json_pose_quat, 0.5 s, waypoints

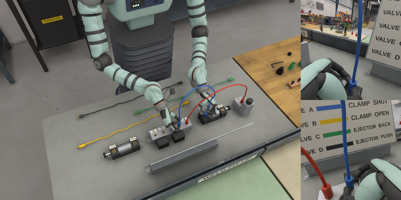R 578 -29 44, 40 67 -63, 83 -56 -6, 2, tips 17 28 89, 15 48 91, 5 38 52. L 577 101 48, 55 -55 -62, -69 -72 3, 3, tips 17 -27 90, 15 -48 91, 6 -38 53. Base. Camera 1046 -336 969, -57 20 -80, 37 93 -2
{"right": {"position": [0.578, -0.029, 0.044], "rotation": [0.225, -0.802, -0.413, -0.368], "gripper": 0.002, "thumb": [0.017, 0.028, 0.089], "index": [0.015, 0.048, 0.091], "middle": [0.005, 0.038, 0.052]}, "left": {"position": [0.577, 0.101, 0.048], "rotation": [0.174, 0.839, -0.330, 0.397], "gripper": 0.003, "thumb": [0.017, -0.027, 0.090], "index": [0.015, -0.048, 0.091], "middle": [0.006, -0.038, 0.053]}, "base": [0.000, 0.000, 0.000]}

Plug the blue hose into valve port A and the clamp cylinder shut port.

{"right": {"rotation": [0.225, -0.802, -0.413, -0.367], "gripper": 0.000, "thumb": [0.017, 0.029, 0.089], "index": [0.016, 0.046, 0.091], "middle": [0.005, 0.037, 0.053]}, "left": {"rotation": [0.174, 0.839, -0.329, 0.397], "gripper": 0.000, "thumb": [0.016, -0.043, 0.082], "index": [0.019, -0.032, 0.081]}}
